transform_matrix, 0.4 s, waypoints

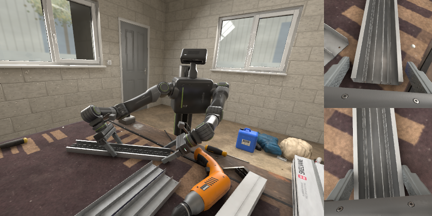R 535 -505 825, 13 55 -82, 97 -23 0, 76. L 589 -274 825, -18 -77 -62, -97 23 0, 96. Camera 1187 -378 1236, -95 12 -29, 12 99 4
right matrix: 0.187 0.974 0.127 0.535 0.803 -0.226 0.552 -0.505 0.567 -0.002 -0.824 0.825; gripper: 0.076
left matrix: -0.136 -0.974 -0.179 0.589 -0.602 0.225 -0.766 -0.274 0.787 0.003 -0.617 0.825; gripper: 0.096

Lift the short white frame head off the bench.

right matrix: 0.184 0.974 0.129 0.535 0.799 -0.225 0.558 -0.505 0.573 0.000 -0.820 0.826; gripper: 0.066
left matrix: -0.139 -0.974 -0.177 0.589 -0.598 0.225 -0.770 -0.274 0.790 -0.001 -0.614 0.825; gripper: 0.056
